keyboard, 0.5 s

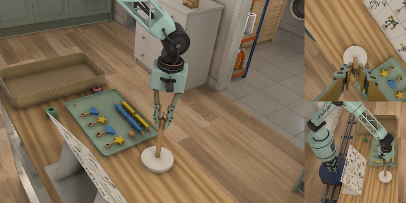R 103 737 904, 0 100 -1, -99 0 15, 19. Camera 946, 5 58 81, 100 -9 0

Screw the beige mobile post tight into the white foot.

> e44 x5
